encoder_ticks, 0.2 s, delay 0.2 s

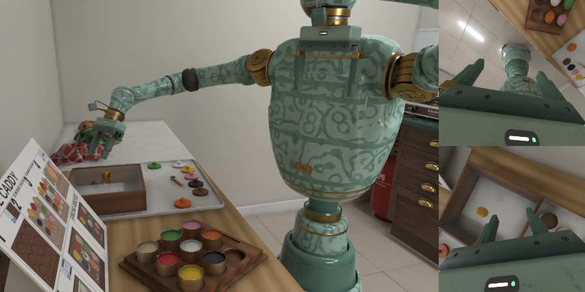R joints 46 77 -49 78 -103 54 -32, 530 -556 950, 55 11 -83, 19 -98 0, 58. L joints 128 41 -88 116 -100 122 -144, 357 151 1222, 0 -1 -100, 0 -100 1, 110. Torso joints 356. Base. Camera 1019 510 1296, -68 -68 -27, -71 70 2
2574,2920,1488,2935,879,2667,1682,58,3501,2515,1042,3367,909,3437,409,110,356,0,0,2048

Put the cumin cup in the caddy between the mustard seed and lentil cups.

2558,2871,1518,2709,993,2651,1503,58,3501,2515,1042,3367,908,3437,409,110,356,0,0,2048
